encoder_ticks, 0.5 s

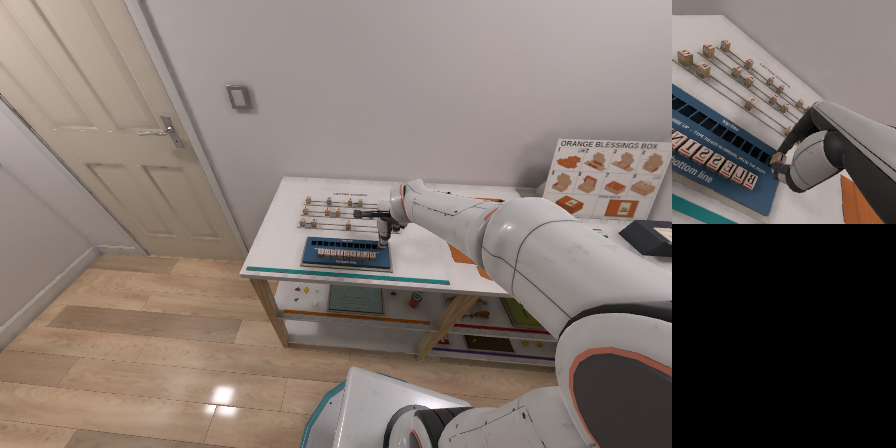R joints -18 -4 125 -21 29 11, 550 162 66, -3 -2 -100, 98 17 -3, 7, tips 21 45 176, 22 82 178, 9 64 89, -15 60 80, -31 59 73. Torso joints 363. Base. Camera 20 179 633, 69 19 -70, 27 -96 0
1839,2006,3467,1814,2373,2175,7,21,45,176,22,82,178,9,64,89,-15,60,80,-31,59,73,363,0,0,2048

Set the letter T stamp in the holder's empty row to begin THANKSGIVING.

1839,2020,3482,1808,2339,2200,0,22,54,174,23,74,175,9,65,89,-15,60,80,-30,59,73,363,0,0,2048
